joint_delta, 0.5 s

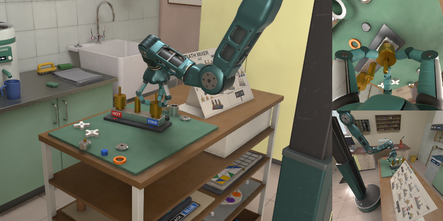R joints -8 19 91 -38 -94 -116, 505 -7 101, 0 0 -100, -44 90 0, 40, tips 0 -31 137, 24 14 136, -23 14 136. Torso joints 833. Base. Camera -416 900 568, 65 -68 -35, -71 -70 4

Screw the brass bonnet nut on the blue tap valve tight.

R500519465480459578485t500521487i475487481m524486482
